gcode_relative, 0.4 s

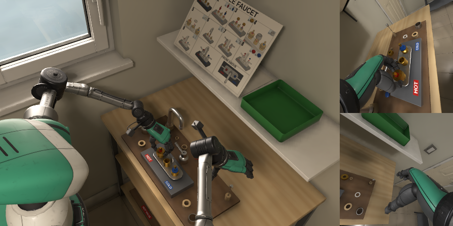R 570 27 327, 0 0 -100, 100 0 0, 96, tips 15 -12 123, 21 106 124, 4 106 125, -13 107 122, -28 104 102. L 442 350 89, 0 0 -100, -75 66 0, 30, tips 15 -25 124, 23 -71 125, 6 -70 125, -10 -43 56, -22 -42 51. Base. Camera 195 -479 1237, 22 65 -73, 95 -31 2

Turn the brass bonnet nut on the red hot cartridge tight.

T2 G91 G1 X0.7 Y-0.6 Z0.0 A0.2 B0.5 C-41.3 S15.6
